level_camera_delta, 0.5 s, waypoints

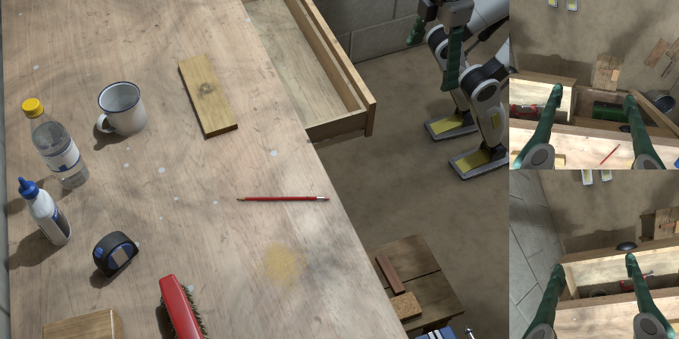R 115 738 1297, 0 100 0, 30 0 -96, 124. L 281 736 788, 0 100 0, 30 0 -96, 124. Camera 1731, -7 80 60, 100 9 0

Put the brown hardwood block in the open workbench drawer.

L498539489500515500489
